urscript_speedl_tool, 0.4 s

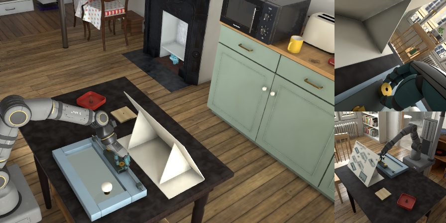R -109 1039 1031, 0 100 0, 83 0 -56, 18, tips 8 24 104, 21 54 105, 5 55 105. Base. Camera 1851, 5 59 81, 100 -8 0

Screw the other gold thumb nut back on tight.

speedl(in_tool([0.000, 0.001, 0.000, 0.00, 0.00, 0.03]), a=5)
rq_move(201)
set_thumb([-0.013, -0.033, 0.011])
set_index([0.006, 0.023, 0.006])
set_middle([-0.001, 0.013, 0.004])
set_base([0.000, 0.000, 0.000])
